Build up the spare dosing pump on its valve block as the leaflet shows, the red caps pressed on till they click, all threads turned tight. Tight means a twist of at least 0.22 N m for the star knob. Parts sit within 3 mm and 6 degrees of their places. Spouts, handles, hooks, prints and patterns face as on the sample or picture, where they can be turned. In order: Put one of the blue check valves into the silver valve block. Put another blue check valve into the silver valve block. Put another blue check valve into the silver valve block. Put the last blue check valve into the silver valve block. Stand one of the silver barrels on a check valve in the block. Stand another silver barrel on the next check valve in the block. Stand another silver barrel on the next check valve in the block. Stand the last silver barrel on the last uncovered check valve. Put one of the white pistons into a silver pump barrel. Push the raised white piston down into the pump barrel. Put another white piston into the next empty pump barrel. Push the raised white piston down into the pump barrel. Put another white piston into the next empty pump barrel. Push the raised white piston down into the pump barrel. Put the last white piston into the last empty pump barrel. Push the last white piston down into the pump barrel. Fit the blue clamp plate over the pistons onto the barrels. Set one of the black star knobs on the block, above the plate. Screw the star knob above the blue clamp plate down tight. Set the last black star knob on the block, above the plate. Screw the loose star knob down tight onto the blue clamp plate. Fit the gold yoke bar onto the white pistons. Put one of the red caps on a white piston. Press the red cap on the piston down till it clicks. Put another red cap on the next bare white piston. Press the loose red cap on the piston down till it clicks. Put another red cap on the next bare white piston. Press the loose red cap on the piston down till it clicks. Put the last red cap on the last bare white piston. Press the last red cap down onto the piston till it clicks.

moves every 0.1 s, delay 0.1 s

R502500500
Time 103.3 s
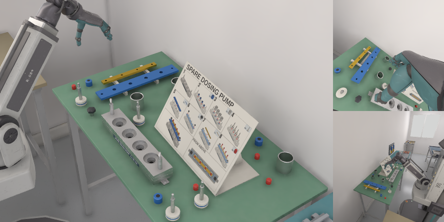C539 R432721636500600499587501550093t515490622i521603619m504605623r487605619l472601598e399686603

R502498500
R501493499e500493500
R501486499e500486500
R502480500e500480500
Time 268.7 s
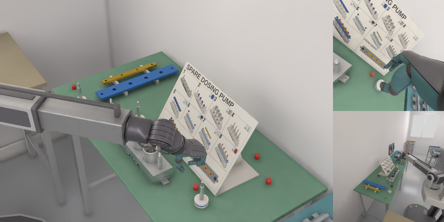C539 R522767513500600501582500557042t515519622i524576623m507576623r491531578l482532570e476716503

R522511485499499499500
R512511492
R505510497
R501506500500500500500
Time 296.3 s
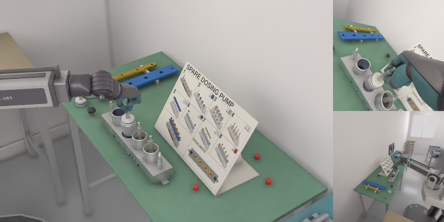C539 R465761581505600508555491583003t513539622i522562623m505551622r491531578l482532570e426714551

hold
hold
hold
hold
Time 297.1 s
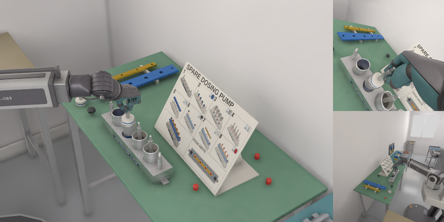C539 R466761581505599509556490583003t513539622i522562623m505551622r491531578l482532570e426715551

R501504500
R501505500
R501506500501500500500
R501507500
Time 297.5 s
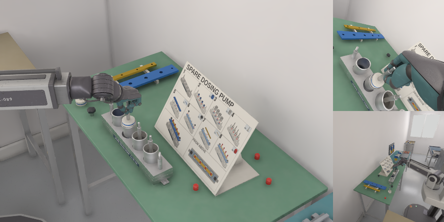C539 R466763581505599509555490583002t513539622i522562623m505551622r491531578l482532570e426716551

R501508501
R502509501t501501500
Rt502501500i499492498m500498499
R502507501t503502500
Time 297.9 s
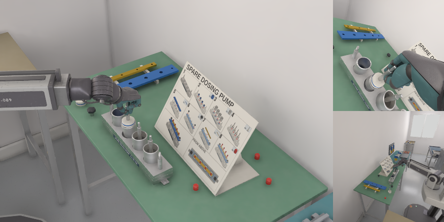C539 R466765581505599510555489582003t512538622i522561622m505551622r491531578l482532570e426718551

Rt504507498m500498499
Rt506511497
R500503501t505510497i499496499m500499500
R501501501t501503499i500499499m500500501
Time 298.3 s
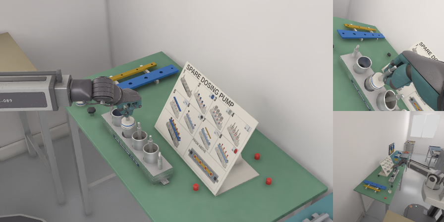C539 R466765581505599510555489583002t513537623i522559622m505549621r491531578l482532570e426718551

R501499501t499499500i500499500m500501500
Rt499498500i500499500m500502500
R501499500t499497500i500501500m500502500
R501495500499500501500t500497500i500501500m500502500
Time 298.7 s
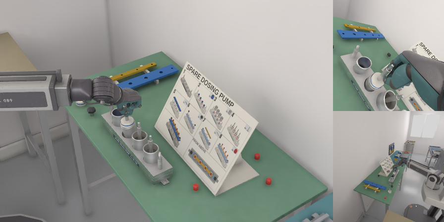C539 R466765581505599510555489583004t513536623i522560622m505550621r491531578l482532570e426718551

R500490500498500501500t500496500i500504500m500504500
R501483500497500501500t501493500i500508500m500510501
R501476501497500501500t502491499i501512500m500515501
R500473500497500502500t502490499i501514500m501517501
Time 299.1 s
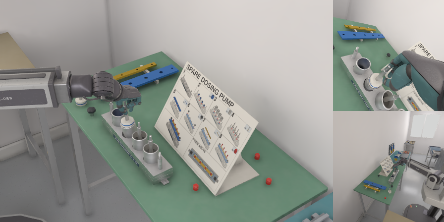C539 R466759581503600507556493583017t513530623i522566623m505557622r491531578l482532570e427711552

R499473497496500502500t501490500i501513501m501515501
R498482491496500502500t501493500i501508500m501510500
R496492487m501506500
R496498488498500501500i500499500
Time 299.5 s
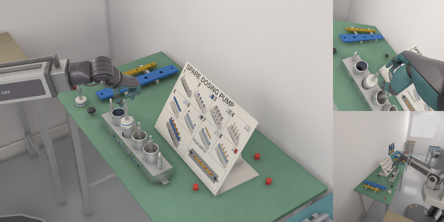C539 R465750578501600501556498583043t515520622i524581623m506575623r491531578l482532570e427703551

R497500492
R499501496i500497500
hold
Ri500497500
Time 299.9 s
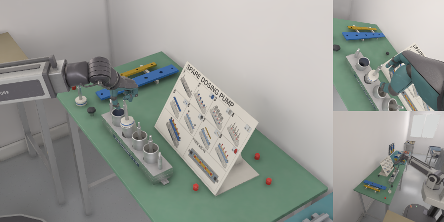C539 R463750575501600500556500583044t515519622i524579623m506576623r491531578l482532570e426703550

hold
hold
R499501502
R497501504
R498502503
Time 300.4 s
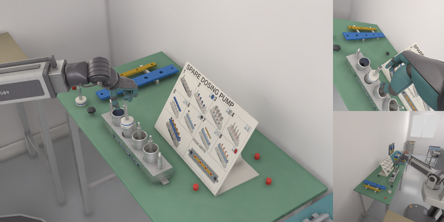C539 R462750576500600500556500583043t515519622i524576623m506576623r491531578l482532570e425703550

R500502501
R501504501
R501507500
R502510499
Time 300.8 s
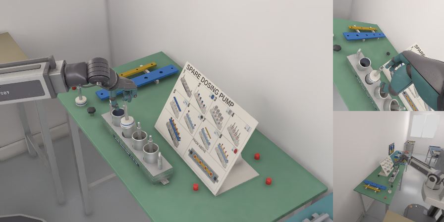C539 R462752576501600500556500583043t515519622i524576623m506576623r491531578l482532570e425705550

R502512497500500501500
R503513497
R503513497
R502514499
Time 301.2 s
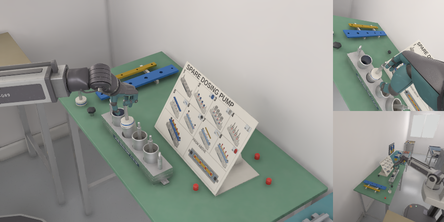C539 R463757575500600500556500583043t515519622i524576623m506576623r491531578l482532570e426709549

R501514500
R501514500
R501513500
R501510500
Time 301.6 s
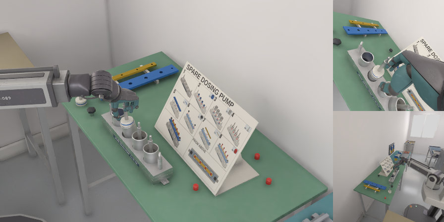C539 R463763574500600500556500583043t515519622i524576623m506576623r491531578l482532570e426714549

R500507501
R500504501
R501502500
hold
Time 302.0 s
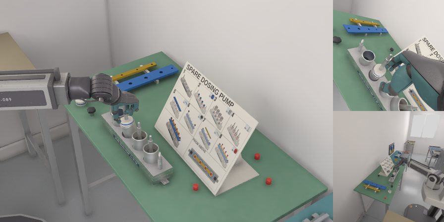C539 R463765575500600500556500583042t515519622i524576623m506576623r491531578l482532570e426715549

hold
R501495501
R500490501
R500487500
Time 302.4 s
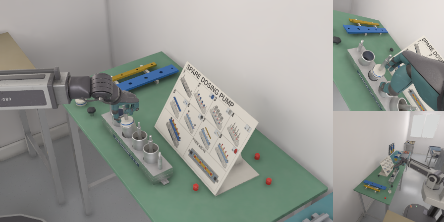C539 R463763575500600500556500583042t515519622i524576623m506576623r491531578l482532570e426713549

R501486500
R501485500
R501485501
R501485501
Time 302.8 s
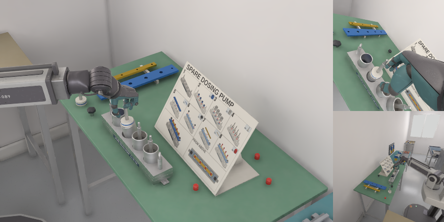C539 R463757574500600500556500583042t515519622i524576623m506576623r491531578l482532570e426710549

R501485500
R501485500
R501486500
R501488501
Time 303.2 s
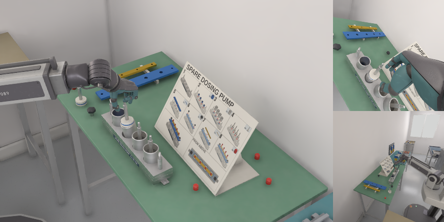C539 R463750575500600500556500583042t515519622i524576623m506576623r491531578l482532570e426703549

R501491500
R501495500
hold
hold
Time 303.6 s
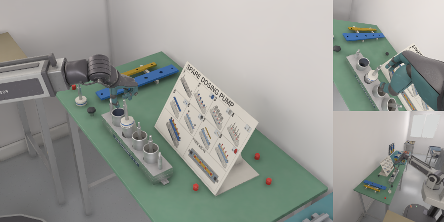C539 R463747574500600500556500583042t515519622i524576623m506576623r491531578l482532570e426701549

hold
R500500505499499499500
R500500509498497499500
R500500511496495499500
R500501513495493498500
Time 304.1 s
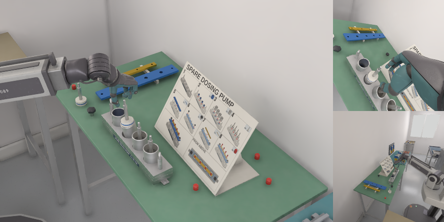C539 R463747577501600498553501585042t515519622i524576623m506576623r491531578l482532570e426700553

R500501514495492498500
R500501514495492498500
R499501513496493498500
R499501510497494498500
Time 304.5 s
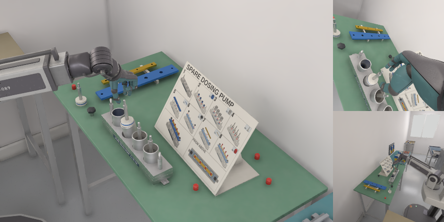C539 R463748582505599490543507590042t515519622i524576623m506576623r491531578l482532570e427699559

R500502508498496498500
R501503506499498499500
hold
hold
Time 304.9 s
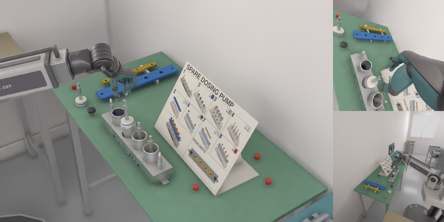C539 R462749585507599488539508592042t515519622i524576623m506576623r491531578l482532570e427700561

hold
R501506500t500503500i500495500m500497500
R501512499t500505500i500493500m500496500
R502515499i500493500m500496500
